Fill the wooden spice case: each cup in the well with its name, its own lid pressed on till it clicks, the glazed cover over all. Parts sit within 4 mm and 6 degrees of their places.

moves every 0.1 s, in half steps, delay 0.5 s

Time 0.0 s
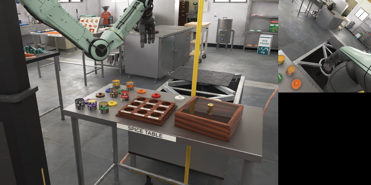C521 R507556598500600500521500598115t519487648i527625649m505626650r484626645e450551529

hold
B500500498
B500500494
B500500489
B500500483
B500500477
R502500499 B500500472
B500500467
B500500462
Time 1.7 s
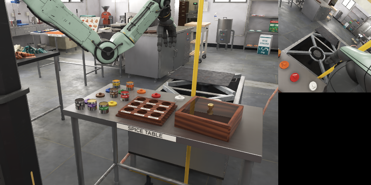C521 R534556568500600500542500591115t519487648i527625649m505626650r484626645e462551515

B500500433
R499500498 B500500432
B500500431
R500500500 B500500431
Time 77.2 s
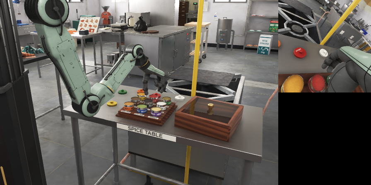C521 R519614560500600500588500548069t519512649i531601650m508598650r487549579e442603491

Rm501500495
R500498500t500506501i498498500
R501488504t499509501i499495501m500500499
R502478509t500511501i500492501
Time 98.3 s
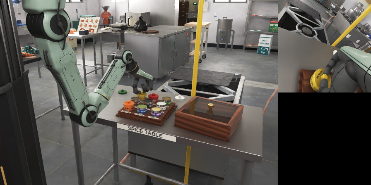C521 R504622567501600501583499555003t522539628i524570630m508552585r487549576e438616492

R498502500t500500501i500500501
R500496500t500499500i500501500
R498488501t500499500
R488470516t500498499i500501499
R476460533i500501500
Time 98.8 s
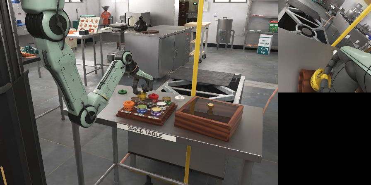C521 R504622567501600501583498555004t522539628i524570629m508552585r487549576e438616492

R459474558t500495501i499507501m500500502r500500502
R446498580i499508501m500500503r500499503
R440510588i499507501r500499503
R440514586m500500503
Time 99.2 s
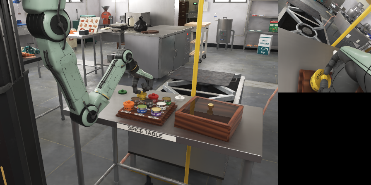C521 R503620568500600500583500555005t522538628i524571629m508552585r487549576e439616493

R441518585r500500501
R441520585r500500501
R441526585
R446534578
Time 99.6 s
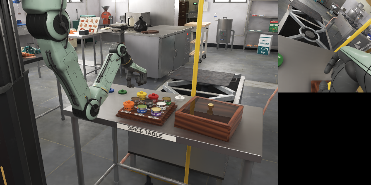C521 R494617582500600500583500555013t522533628i524578630m508552587r487549578e439613502

R463540553
R479542528
R493526511
R500508502
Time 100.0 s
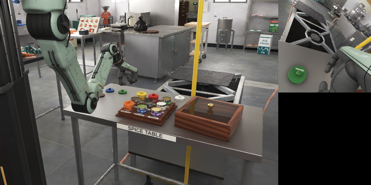C521 R479622604500600499583500555015t522532629i523580630m508552589r487548579e434609514

hold
R500500498
R500504498t501502500i500498500
R502518499t500505500i500495500
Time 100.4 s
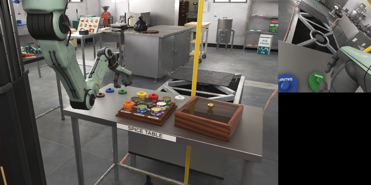C521 R474629612500600499583500555015t522532629i523580630m508552589r487548580e432608516

R502532499t500505500
R500528500i501495500
R500516500i500495500
R500506500t500501500i500495500
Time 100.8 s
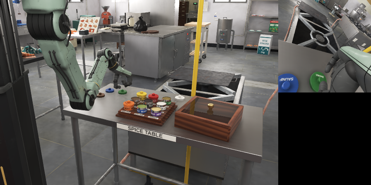C521 R474630612500600500583500555015t522532629i523580630m508552589r487548580e432608516

Rt500502500i500495500
Rt500503500i500495500
Rt500499500i500499500
Rt500500499i500499499m500500498r500500498
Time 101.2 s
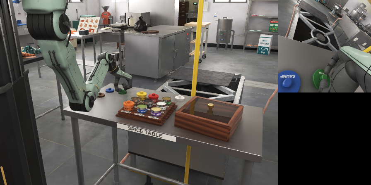C521 R474635612500600500583500555007t522537629i524574631m508552589r487548580e432609514

Ri500500499m500500497r500500497
Rt501503499i501498499m500500497
Rm500500497r500500498
R500496500
R500488498t500501500
R505460495
R513434489
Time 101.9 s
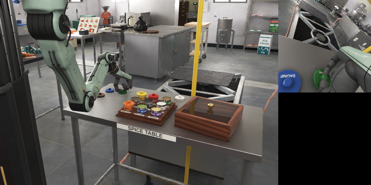C521 R474636612500600500583500555004t522538629i524570631m508552588r487548578e432610514

R534428469
R558438446
R574456433
R579472426
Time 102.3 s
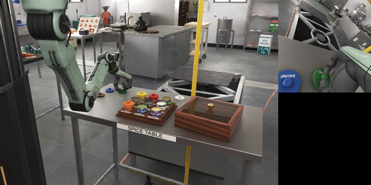C521 R474634612500600500583500555004t522538629i525570631m508552585r487548576e432609514

R579480426
R579484426
R579484426
R580486424
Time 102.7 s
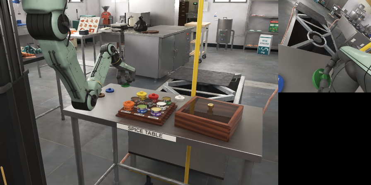C521 R481620605500600501583499555004t522538629i525569631m508552585r487548576e436608515

R580486424
R579486426
R579484426
R579486426
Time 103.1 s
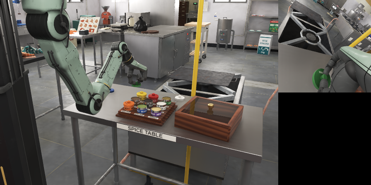C521 R501615587500600501583500556004t522538629i525569631m508552585r487548576e444610507

R579494426
R576504430
R556520448
R532532471
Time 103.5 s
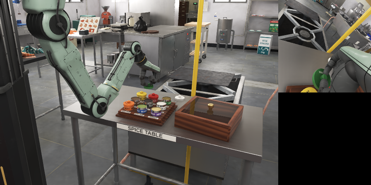C521 R516612572500600500583500556004t522538629i525569631m508552585r487548576e450610502

R513524489
hold
hold
hold
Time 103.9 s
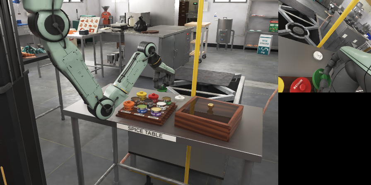C521 R533611555500600500583500556004t522538629i525569631m508552585r487548576e458609496

R498514500
R497526497
R497526497
R500520500
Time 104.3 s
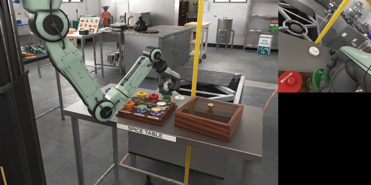C521 R537615551500600500583500555004t522538629i525569631m508552585r487548576e458610493

R500520500
R500522500
R500522500
R498528500
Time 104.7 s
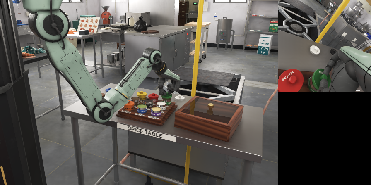C521 R537618551500600500583500555004t522538629i525569631m508552585r487548576e456611492

R500530500
hold
hold
R498514500t500501500
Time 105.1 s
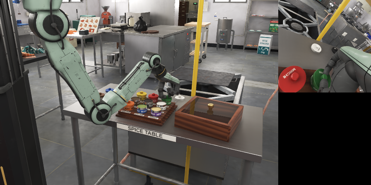C521 R537622551501600500583499555004t522538628i525569630m508552585r487548576e454612491

R498502500t500500501i500499500
R500496500t500499500i500501500
R500488502t500499500
R507464512t500498499i500502499
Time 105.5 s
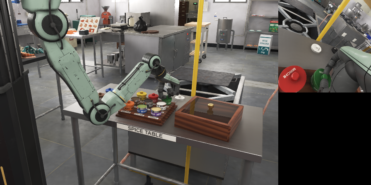C521 R537622551501600501583498555003t522538627i525569629m508552585r487548576e454612491

R518448527i500502500
R536470556t500495501i499508501m500500502r500500502
R553504580i498508501m500500503r500500503
R557526590m500500504
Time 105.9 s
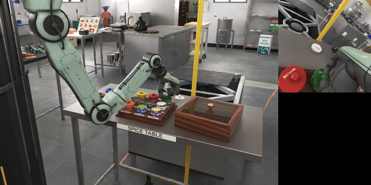C521 R537622551500600500583500555005t522537628i525570630m508552585r487548576e454612491

R555536587r500500502
R552540584
R551542578t500501500
R539542561i500501500
